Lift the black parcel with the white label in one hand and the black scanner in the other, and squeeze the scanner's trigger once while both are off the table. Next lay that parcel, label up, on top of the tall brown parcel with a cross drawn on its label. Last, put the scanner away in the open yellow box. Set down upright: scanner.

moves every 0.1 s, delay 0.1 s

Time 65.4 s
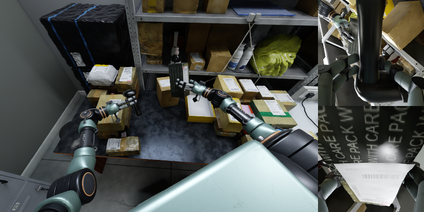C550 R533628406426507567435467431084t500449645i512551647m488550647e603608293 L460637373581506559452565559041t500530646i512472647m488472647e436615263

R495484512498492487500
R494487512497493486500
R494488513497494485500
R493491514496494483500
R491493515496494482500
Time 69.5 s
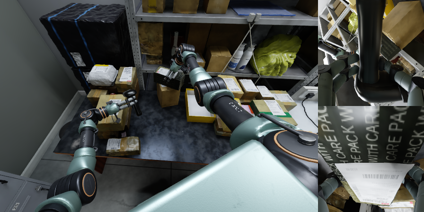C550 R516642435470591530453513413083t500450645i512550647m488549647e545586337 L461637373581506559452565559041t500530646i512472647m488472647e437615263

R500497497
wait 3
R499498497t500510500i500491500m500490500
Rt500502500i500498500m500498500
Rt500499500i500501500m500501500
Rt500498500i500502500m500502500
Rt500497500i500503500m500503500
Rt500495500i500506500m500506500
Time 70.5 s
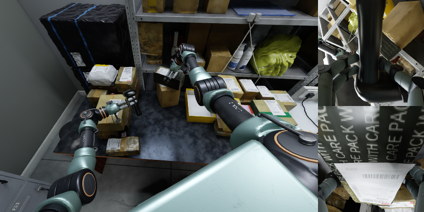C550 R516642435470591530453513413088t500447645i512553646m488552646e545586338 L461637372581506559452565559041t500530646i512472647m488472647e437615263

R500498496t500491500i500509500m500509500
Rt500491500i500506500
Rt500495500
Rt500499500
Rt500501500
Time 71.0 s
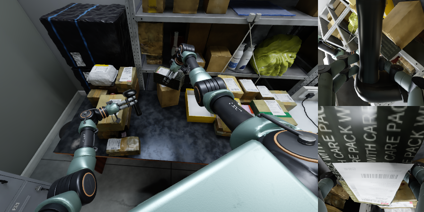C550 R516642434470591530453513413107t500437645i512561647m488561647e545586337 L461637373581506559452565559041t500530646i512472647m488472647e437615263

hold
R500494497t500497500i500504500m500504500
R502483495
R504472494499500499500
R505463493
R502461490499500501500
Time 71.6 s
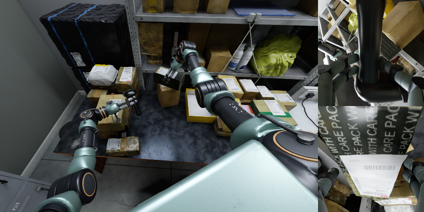C550 R517636434470591529453513412113t500434645i512564647m488564647e546587337 L461637373581506559452565559041t500530646i512472647m488472647e437615263

R496467481498500503500
R488475471496500504500t500509500i500493500m500493500
R480487460495501506500t500515500i500488500m500488500
R474494452494502508500i500488500m500488500
R472498449493502509500i500488500m500488500
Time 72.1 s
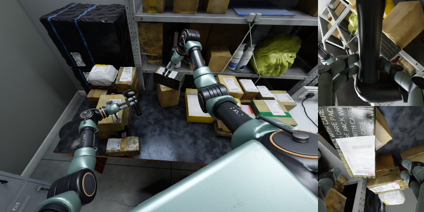C550 R513622422466590525452506412099t500442645i512558647m488558647e550594334 L461637373581506559452565559041t500530646i512472647m488472647e437615263

R472499449493502509500i500488500m500488500
R473503449493502509500t500503500i500488500m500488500
R473506449493502509500t500505500i500488500m500488500
R473508449493502509500t500508500i500488500m500488500
R473510450493502510500t500509500i500495500m500495500
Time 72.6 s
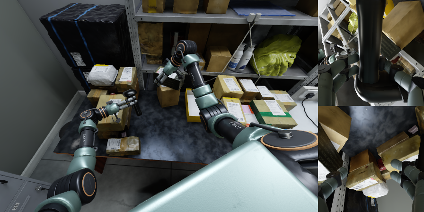C550 R499623396453587517449489415072t500451645i512540647m488540647e554610322 L461637373581506559452565559041t500530646i512472647m488472647e437615263

R473513450493502510500t500509500i500495500m500495500
R473514451493503509500t500512500m500496500
R474514454494503508500t500503500i500496500
R476513461495502508500t500501500i500498500m500498500
R481510471496501506500t500502500i500498500m500498500
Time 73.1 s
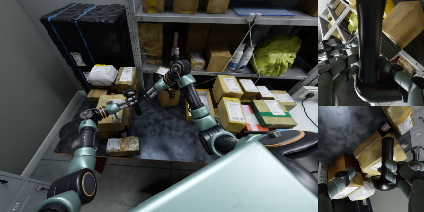C550 R485630371440580510448471420050t500465645i512532647m488532647e553624305 L461636373581506559452565559041t500530646i512472647m488472647e437615264

R488506481497501504500t500510499i500494499m500493499
R495503491t500504500i500500499m500500499
Ri500501500m500502500
hold
hold
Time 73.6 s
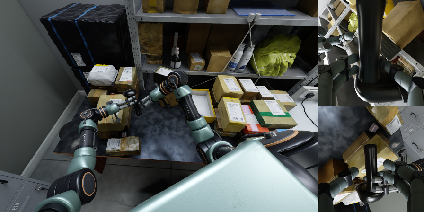C550 R480633363436576508448464422043t500469645i512529646m488529646e551628298 L461637373581506559452565559041t500530646i512472647m488472647e437615264

R500498498i500501500
R499499498
R495504499
R490510501
R485515501500499500500
R483517502
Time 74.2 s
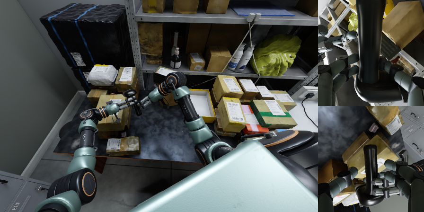C550 R478635363436576507449464422045t500468645i512531646m488531646e548628297 L461636373581506559452565559041t500530646i512472647m488472647e437615264

R484516501
R486514500t500502500i500498500m500498500
R488513500t500505499i500497499m500496499
R491511500t500501500i500499500m500499500
R494507499t500506499i500496499m500496499
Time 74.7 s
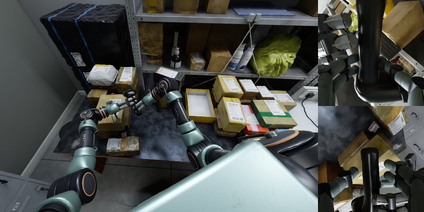C550 R470644364436576507449464422042t500470645i512530646m488529646e541629294 L461637373581506559452565559041t500530646i512472647m488472647e437615264

Rt500515496i500488498m500488498
Rt500501500i500500501m500499500
R500498499t500505499i500496500m500495500
Rt500513495i500489497m500490497
Rt500526489i500479493m500480493
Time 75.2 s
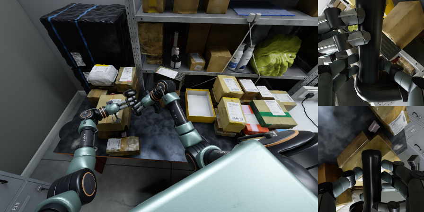C550 R468646364436576507449464422031t500477644i512525646m488524646e539629293 L461637373581506559452565559041t500530646i512472647m488472647e437615264

hold
Rt500524490i500481494m500480494
Rm500480493
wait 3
R500499499
R501499500
hold
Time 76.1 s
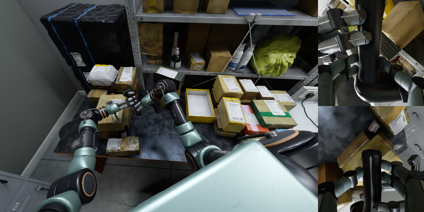C550 R468646364436576507449464422025t500480644i512522646m488522645e539629293 L461636373580506559452565559041t500530645i512472647m488472647e437615264

R500499500
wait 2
Lt500498500i500501500m500501500
Lt500499500i500501500m500501500
Lt500501500i500499500m500499500
Lt500502500i500497500m500497500
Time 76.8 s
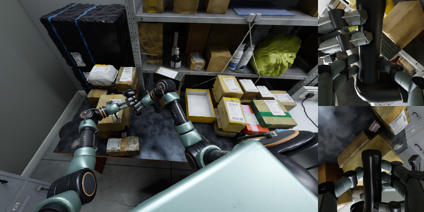C550 R468646365436576507449464422025t500480644i512522646m488522645e539629293 L461636373580506559452565559042t500531646i512472647m488472647e437615264

Lt500503500i500496500m500495500
Li500496500m500496500
Lt500502500
hold
R502499500 L497498496t500505500i500495500m500495500
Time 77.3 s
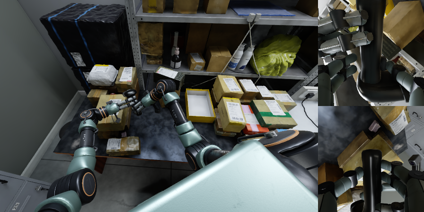C550 R468646365436576507449464422025t500480644i512522646m488522646e539629293 L461636373581506559452565559050t500534646i512468647m488467647e437615264

R507499503 L489498490
R513499506 L480498484t500503500
R516500506500502500500 L474497480t500500499
R521503503498505500500 L474496479t500499500
R532507499496509499500 L477497482
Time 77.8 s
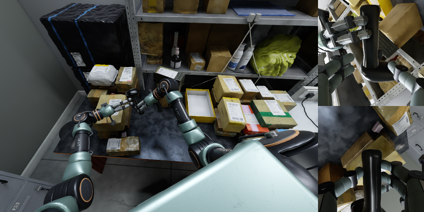C550 R473646367436576507448464422025t500480644i512522646m488522646e544628296 L454636368580506559452565559058t500539646i512463647m488463647e434619259

R543510497495513499500 L485497487t500507500i500493500m500493500
R550513495494516499500 L494498493t500515500i500485500m500485500
R554514495493517498500 Lt500522500i500478500m500478500
R554514495492517498500 L501499499t500523500i500477500m500475499
R554514496492518498500 Lt500523500i500477500m500480500
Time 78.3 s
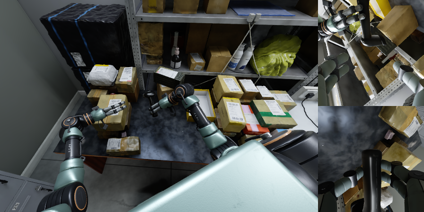C550 R495653367440579514431458441025t500480644i512522646m488522646e567628292 L447635362580506559452565559086t500552646i512450647m488449648e431621255

R553513497493518498500 Li500484499m500486499
R553512498493518497500 Lm500493499
R552512501493517497500
R552512505493518498500
R551511511494518498500 Lm500499500
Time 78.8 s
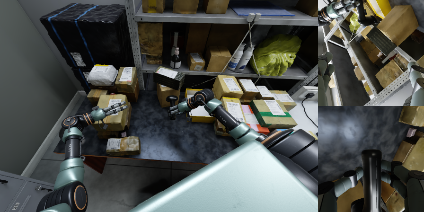C550 R523660367450584520415456472025t500480644i512522646m488522646e597616289 L447635363581506559452565559126t500575646i512426646m488427646e430621255

R550510518495518498500
R547509525495517498500
R543508530496517499500
R540507534497517499500
R539506536498516500500
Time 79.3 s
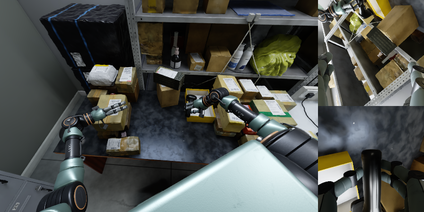C550 R548667378459588525410456505025t500480644i512522646m488522646e607604293 L446635363581506559452565559126t500575646i512426646m488426646e430621255

R536505535498515500500
R532505531498513500500
R523503522499510500500
R515501513500506499500
R507499505501503499500
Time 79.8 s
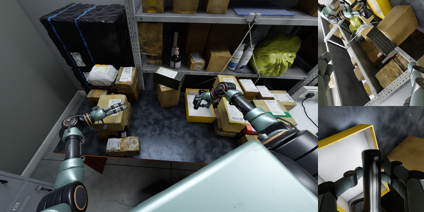C550 R565670395465589530415456529025t500480644i512522646m488522646e602605300 L446635362580506559452565559126t500575646i512426646m488426646e430621255

R501498500
hold
hold
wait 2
L499499499
hold
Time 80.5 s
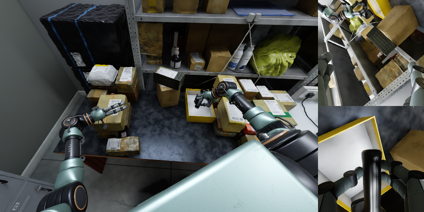C550 R567670397466589531415457531025t500480644i512522646m488522646e601605301 L446635363581506559452565559126t500575646i512426646m488426646e430621255

hold
hold
R502509499498501499500
R503520498496501498500
R501529498496501498500
R501532499498500498500
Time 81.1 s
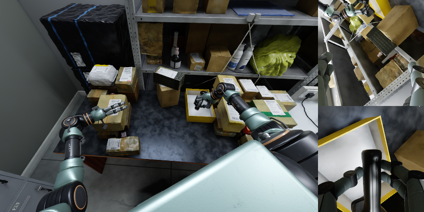C550 R568676397468590528415459534025t500480644i512522646m488522646e597607302 L446635363581506559452565559126t500575646i512426646m488426646e430621255

R500535498499500499500
R500532498
R499525498 L500499498
R500517499
R500512499
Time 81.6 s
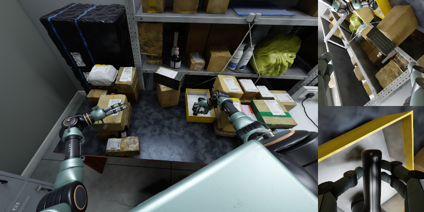C550 R568693397468591526415461535025t500480644i512522646m488522646e587613306 L446636363580506559452565559126t500575646i512426646m488426646e430621255

R500508498
R500503498
hold
hold
hold
hold
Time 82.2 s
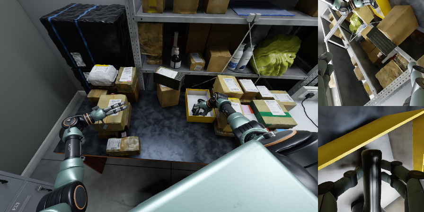C550 R569696397469591527415461535025t500480644i512522646m488522646e584614307 L446636363581506559452565559126t500575646i512426646m488426646e430621255

Rt500518493i500486496m500485495
Rt500506498i500495499m500495499
Rt500499500i500501500m500501500
Rt500498500i500502500m500502500
Rt500497500i500503500m500503500
Rt500496500i500503500m500503500
Rt500493501i500505500m500505500
Rt500494501
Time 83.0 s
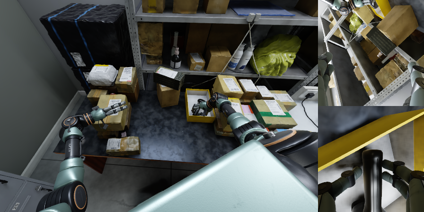C550 R569696397469591527415461535034t500475644i512526646m488526646e584614307 L446636363581506559452565559126t500575646i512426646m488426646e430621255

R499498499t500495501
Ri500501501
R500497499
R503491497
R505483495
R506478494
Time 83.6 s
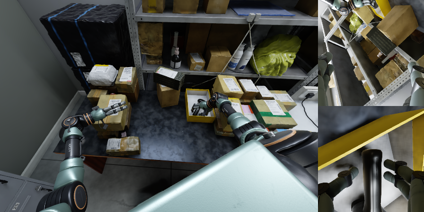C550 R569695397469591527415461535043t500469645i512530647m488530646e586614306 L446636363581506559452565559126t500575646i512426646m488426646e430621255

R504474494
R502466495
R500459496t500495500i500504499m500504500
R499456490t500487500i500513499m500513500
R498456482t500480500i500521500m500521500
